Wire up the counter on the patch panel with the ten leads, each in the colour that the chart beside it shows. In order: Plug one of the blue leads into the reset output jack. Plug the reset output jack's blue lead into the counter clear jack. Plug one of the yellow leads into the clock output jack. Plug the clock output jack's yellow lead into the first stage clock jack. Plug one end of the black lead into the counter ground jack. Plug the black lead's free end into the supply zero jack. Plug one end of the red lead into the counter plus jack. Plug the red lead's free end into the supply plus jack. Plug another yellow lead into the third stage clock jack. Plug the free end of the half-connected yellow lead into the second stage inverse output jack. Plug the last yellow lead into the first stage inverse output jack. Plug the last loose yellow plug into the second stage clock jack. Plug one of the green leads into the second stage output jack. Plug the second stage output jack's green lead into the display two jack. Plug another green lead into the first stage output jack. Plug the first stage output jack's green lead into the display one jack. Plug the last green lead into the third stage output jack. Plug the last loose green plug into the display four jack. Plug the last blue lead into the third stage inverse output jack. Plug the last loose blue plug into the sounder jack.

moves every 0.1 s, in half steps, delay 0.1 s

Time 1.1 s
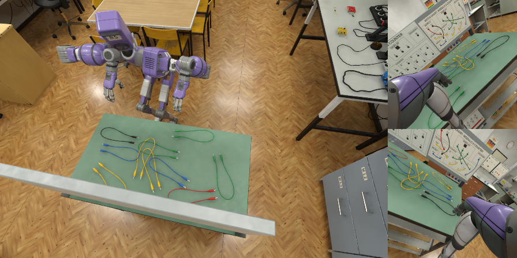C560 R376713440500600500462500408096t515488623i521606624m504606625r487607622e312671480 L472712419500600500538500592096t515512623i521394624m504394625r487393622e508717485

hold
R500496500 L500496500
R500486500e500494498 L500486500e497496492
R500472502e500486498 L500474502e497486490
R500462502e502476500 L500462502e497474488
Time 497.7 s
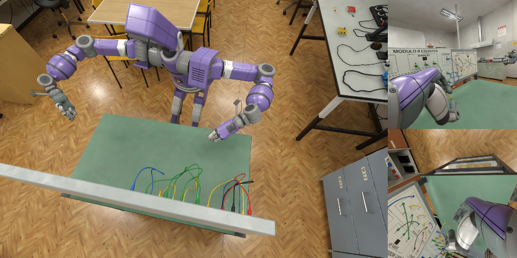C560 R334688381563486423508599488010t518529607i518565608m506544574r490540566e344663484 L511697355435575506555542572010t518471606i518436608m506457574r490460566e587681435

hold
hold
hold
hold
hold
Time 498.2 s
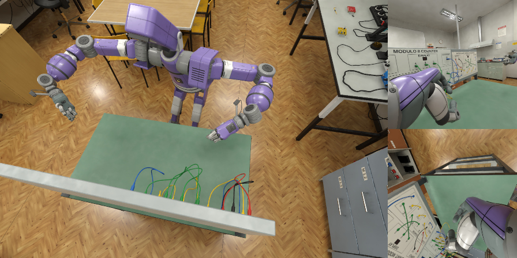C560 R334688381563486423508599488010t518529607i518565608m506544574r490540566e344663484 L511697355434575506555542572010t518471606i518436608m506457574r490460566e587681435

done
